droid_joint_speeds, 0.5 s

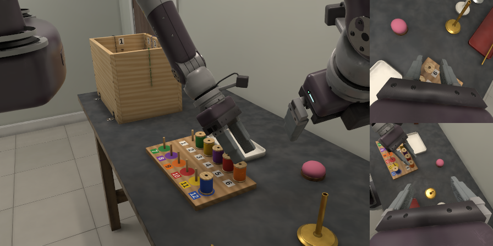R joints 38 46 17 90 62 51 14, 481 -329 243, 39 56 -73, 92 -32 24, 94. L joints -30 49 63 43 116 21 38, 479 -132 90, 31 -55 -78, -87 -50 1, 45. Torso joints 801. Camera 111 -629 441, 38 83 -41, 90 -43 -3

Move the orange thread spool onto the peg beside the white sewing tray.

[0.00, 0.00, 0.00, 0.00, 0.00, 0.00, 0.00, 0.00, 0.00, 0.23, -0.05, -0.17, 0.03, 0.01, -0.04, 0.52, 0.000]
